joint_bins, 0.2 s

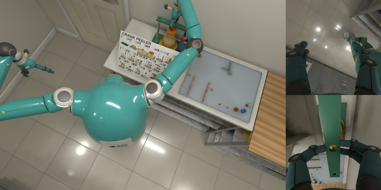R joints 97 75 -66 66 -83 105 -135, 527 -428 254, 0 0 -100, 86 -51 0, 28, tips 0 -24 129, 12 21 130, -12 21 130. L joints 105 127 -70 127 -60 104 -63, 232 430 277, 0 0 -100, 0 -100 0, 126, tips 0 75 145, 12 -74 147, -12 -74 147. Torso joints 477. Base. Camera -232 -150 1131, 30 -3 -95, -9 -100 0

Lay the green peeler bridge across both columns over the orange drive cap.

126 128 128 129 128 127 128 27 128 128 128 128 128 128 128 128 128 128 128 128 128 128 128 128 255 128 128 128 128 128 128 128 128 128 128 128 128 128
